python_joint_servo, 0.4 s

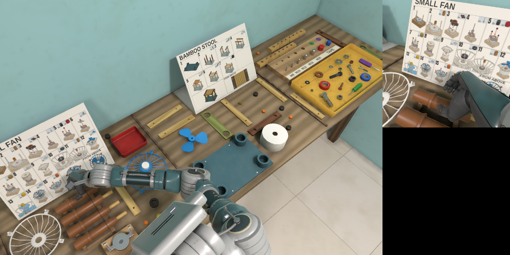R joints 51 13 -63 72 34 -49 64, 653 110 62, -1 47 -88, 100 1 0, 37, tips 15 21 124, 21 73 125, 4 74 125, -12 74 122, -27 76 109. Torso joints 737. Base. Camera -42 80 1181, 48 -37 -80, -61 -79 0
arm.servo_j([0.894, 0.235, -1.103, 1.262, 0.595, -0.851, 1.112])
arm.gripper.move(0.037)
arm.move_thumb(0.015, 0.021, 0.124)
arm.move_index(0.021, 0.073, 0.125)
arm.move_middle(0.004, 0.074, 0.125)
arm.move_ring(-0.012, 0.074, 0.122)
arm.move_little(-0.027, 0.076, 0.109)
torso.move(0.737)
base.move(0.000, 0.000, 0.000)

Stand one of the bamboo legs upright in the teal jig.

arm.servo_j([0.845, 0.225, -1.107, 1.222, 0.558, -0.780, 1.109])
arm.gripper.move(0.038)
